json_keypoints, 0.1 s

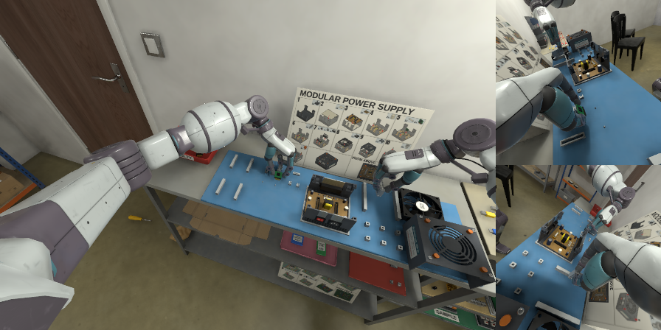R 644 -304 953, 0 1 -100, 8 100 1, 0, tips 22 45 153, 24 75 155, 9 56 78. L 674 34 892, -27 -5 -96, 8 99 -7, 12, tips 21 -34 153, 23 -80 155, 9 -54 86. Base. Head 14 48. Camera 140 19 1517, 64 16 -75, 25 -97 0
{"right": {"points": [644.4, -305.2, 1073.5, 643.3, -314.3, 953.4, 644.9, -294.4, 953.6], "thumb": [21.9, 44.8, 153.4], "index": [23.8, 74.6, 154.8], "middle": [9.0, 55.9, 78.2]}, "left": {"points": [705.5, 40.1, 1007.8, 674.7, 49.9, 891.2, 672.3, 18.1, 893.5], "thumb": [21.4, -34.3, 153.2], "index": [23.1, -79.5, 155.0], "middle": [9.1, -54.0, 85.7]}, "base": [0.0, 0.0, 0.000], "head": [0.250, 0.843]}

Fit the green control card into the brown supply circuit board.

{"right": {"points": [644.2, -305.4, 1073.8, 643.1, -314.5, 953.8, 644.7, -294.5, 953.9], "thumb": [22.9, 52.7, 151.3], "index": [24.8, 67.1, 152.7], "middle": [8.9, 55.9, 78.0]}, "left": {"points": [701.4, 40.5, 1012.6, 671.3, 44.1, 896.1, 669.8, 24.3, 897.5], "thumb": [22.1, -37.6, 152.1], "index": [24.2, -75.5, 154.0], "middle": [9.0, -54.0, 85.5]}, "base": [0.0, -0.1, 0.000]}
